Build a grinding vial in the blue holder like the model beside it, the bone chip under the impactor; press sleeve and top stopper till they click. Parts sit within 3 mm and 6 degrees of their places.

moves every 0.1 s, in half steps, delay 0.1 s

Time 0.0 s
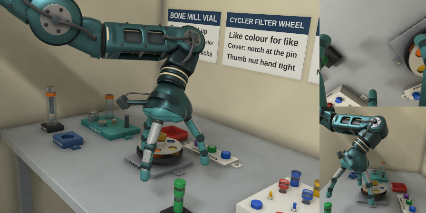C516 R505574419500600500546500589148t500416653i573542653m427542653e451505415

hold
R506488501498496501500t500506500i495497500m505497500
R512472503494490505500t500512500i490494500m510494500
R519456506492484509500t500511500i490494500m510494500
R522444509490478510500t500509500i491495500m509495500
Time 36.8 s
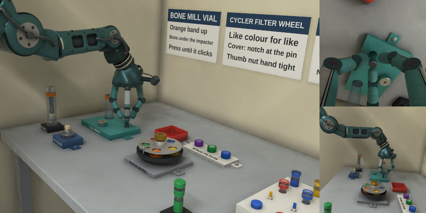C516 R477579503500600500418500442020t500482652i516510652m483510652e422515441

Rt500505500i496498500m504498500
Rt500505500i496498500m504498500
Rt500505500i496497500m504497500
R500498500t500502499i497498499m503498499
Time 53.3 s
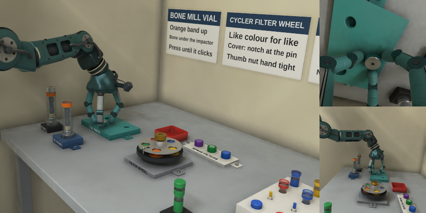C516 R459584503500600500415500448035t500474652i523513652m477513652e411523437

Rt500505500i496498500m504498500
Rt500505500i496498500m504498500
Rt500505500i496498500m504498500
Rt500499500i496497500m504498500
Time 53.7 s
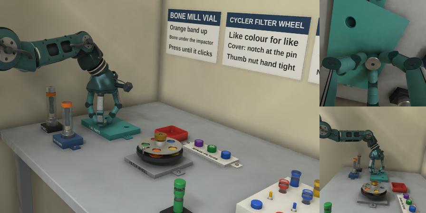C516 R459584503500600500415500448025t500480653i518511653m481511653e411523437

R500498500t500514494i483490491m517490491
R500492500t500527484i468481476m532481476
R499480498t500537474i459476460m542476460
R494462492t500535475m541476461
R488446484t500534476i460477462
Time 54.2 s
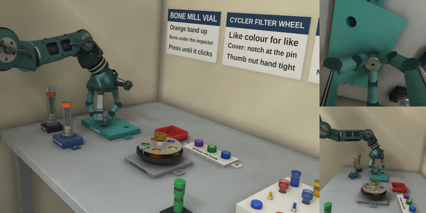C516 R459582503500600500415500448020t500482652i516509652m483510652e411523437

R478434469m540477462
R468428456
R464426447
R459428441
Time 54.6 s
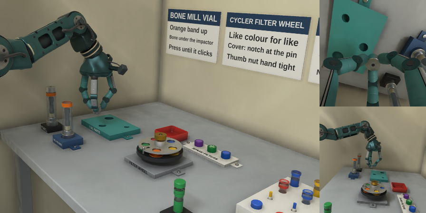C516 R454569497500600500415500448020t500483651i516509652m484510652e408527432

R457436438
R458444439498498501500
R461460444
R466476450
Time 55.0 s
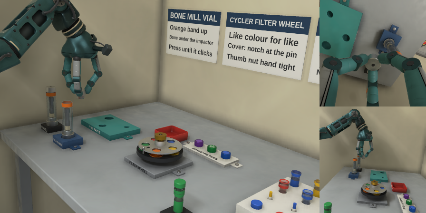C516 R445554484500600501415501447020t500483651i516509652m484510652e403531425

R477492465
R485504479
R492506489
hold
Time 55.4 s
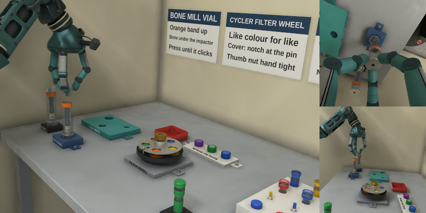C516 R440552476500600500415500447020t500483651i516509652m484510651e400533420

hold
hold
R500504500
R500508500
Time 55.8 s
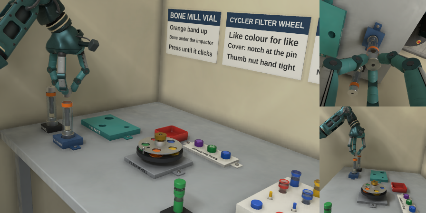C516 R439552476500600500415500447020t500483651i516509652m484510651e400534419

R500512500
R502516499
R502516499
R500516500
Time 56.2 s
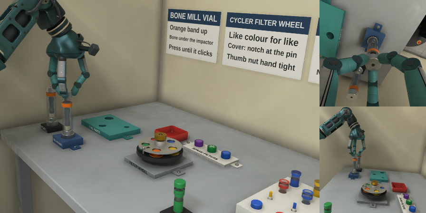C516 R439555475500600500415500447020t500483651i516509652m484510652e399534418

R500516500
R500518500
R500520500
R499524498
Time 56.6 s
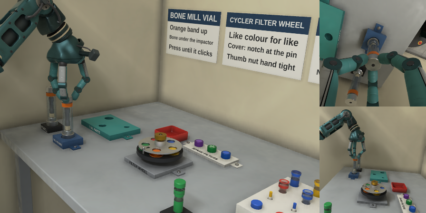C516 R440558476500600500415500447020t500483651i516509651m484509651e398535416

R499532498t500533478m540477463
R500536500
R500536500
R499532498
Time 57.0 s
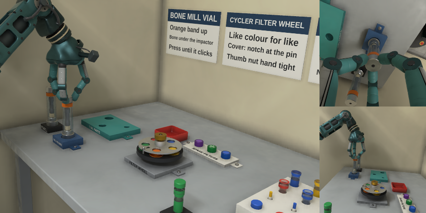C516 R440559476501600502415502447020t500483651i516509650m484509650e398535416

R499522498
R500512500
R500504500
R499496498
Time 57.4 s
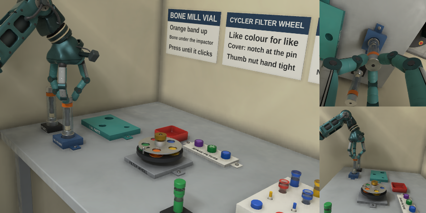C516 R440559476500600501415501447020t500483651i516509650m484509651e398535416

R499492498
R500490500
R500490500t500534477i460477464
hold
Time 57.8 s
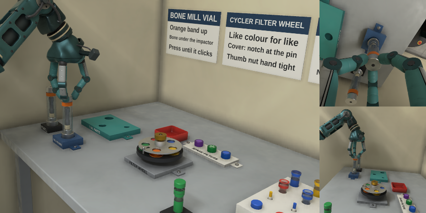C516 R440558476500600500415500447020t500483651i516509651m484509651e398535416

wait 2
R500500500
R500504500
R499504498
R499504498t500526484i467481475m533481475
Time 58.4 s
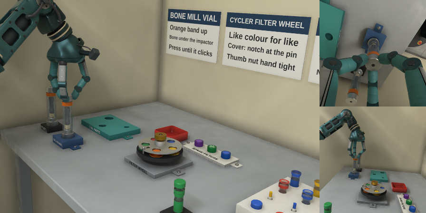C516 R440558476500600500415500447020t500483651i516509651m484509651e398534416

Rt500510496i487493494m513493494
Rt500499500i500500501m500500501
Rt500499500i501500500m499500500
Rt500499499i501501499m499501499
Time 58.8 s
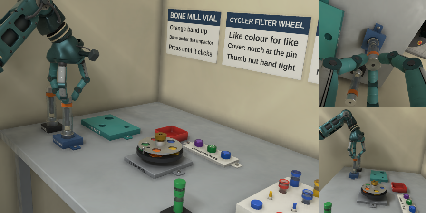C516 R439558475500600500415500447022t500481652i517510652m483510652e398535416

Rt500499499i501501499m499501499
Rt500494500i504502500m496502500
Rt500492501i506503501m494503501
Rt500494501
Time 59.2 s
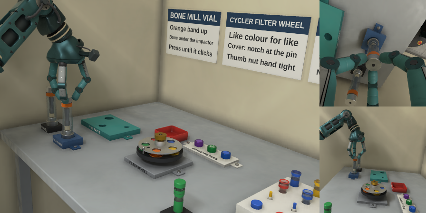C516 R439558476500600500415500447028t500478651i520511651m480511651e398535416

Rt500497501
hold
hold
R499482498503500498500t500494500i505503500m495503500
R498462497506500495500t500488500i510506500m490506500
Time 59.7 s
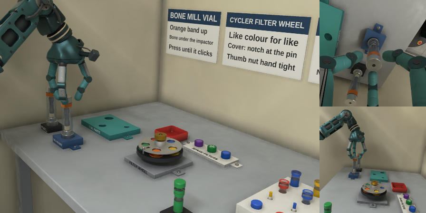C516 R439558476500600500415500447039t500472652i524514652m475514652e398535416

R495438494511500492500t500488500i511506500m490506500
R492418489513500491500t500492500
R487410479516500491500
R484414475516500491500
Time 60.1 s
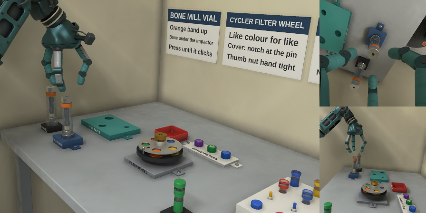C516 R439546474505600508415509447063t500460653i535520652m466520652e398534417

R485432476511500492500
R487452482506500495500
R493476490503500498500
hold
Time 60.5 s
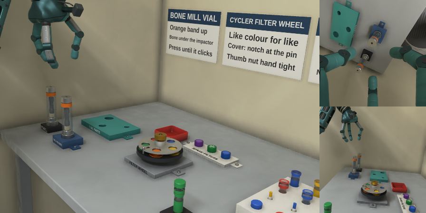C516 R435531470511598517416519449065t500459652i536521652m465520652e399533420

hold
hold
hold
hold
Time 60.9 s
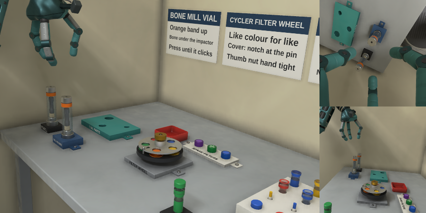C516 R435530469512598518416519449065t500459652i536521652m465520652e399533420

hold
hold
hold
hold
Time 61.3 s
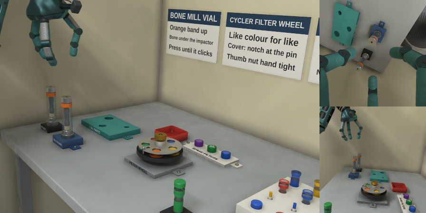C516 R435530469512598517416519449065t500459652i536521652m465520652e399533420

hold
hold
hold
hold
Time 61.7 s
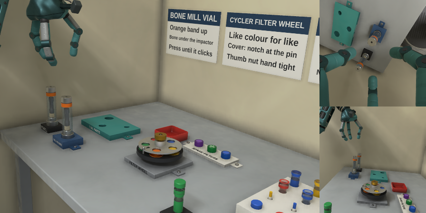C516 R435530469512598517416519449065t500459652i536521652m465520652e399533420

done
